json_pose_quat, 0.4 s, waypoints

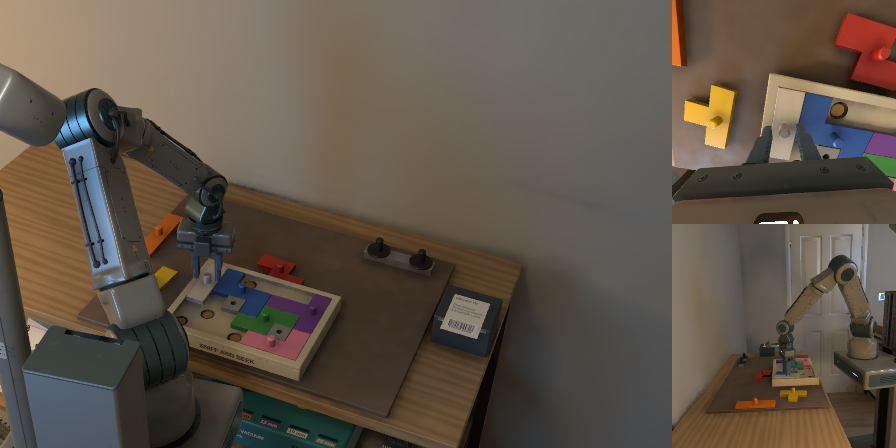R 490 45 78, 0 0 -100, 13 -99 0, 33. Base. Camera -980 -472 1363, 79 14 -59, 21 -98 6
{"arm": {"position": [0.490, 0.045, 0.078], "rotation": [0.001, -0.998, -0.065, -0.002], "gripper": 0.033}, "base": [0.000, 0.000, 0.000]}

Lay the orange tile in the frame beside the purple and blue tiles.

{"arm": {"position": [0.533, 0.084, 0.108], "rotation": [0.002, -0.993, -0.122, -0.003]}, "base": [0.000, 0.000, 0.001]}
